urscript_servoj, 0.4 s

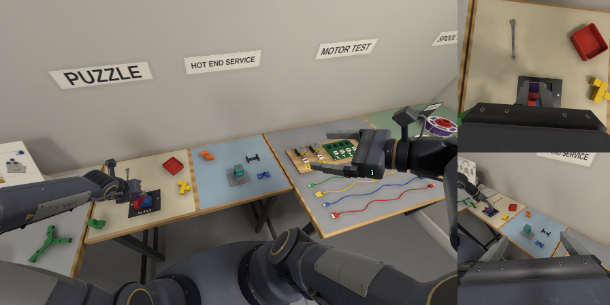R joints 53 -30 -11 114 43 88 68, 258 -341 345, 71 47 -52, 61 -79 12, 110. L joints 12 19 7 123 121 -20 42, 451 258 65, 41 0 -91, 0 -100 0, 18. Torso joints 500. Base. Camera 46 -21 671, 63 -18 -76, -27 -96 0
servoj([0.9229, -0.5198, -0.1978, 1.9976, 0.7544, 1.5396, 1.1811]) # right
rq_move(0) # right
servoj([0.2100, 0.3307, 0.1141, 2.1486, 2.1128, -0.3569, 0.7381]) # left
rq_move(213) # left
set_torso([0.500])
set_base([0.000, 0.000, 0.0000])

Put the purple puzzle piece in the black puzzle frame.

servoj([0.2098, 0.3322, 0.1094, 2.1513, 2.1052, -0.3503, 0.7433]) # left
rq_move(178) # left
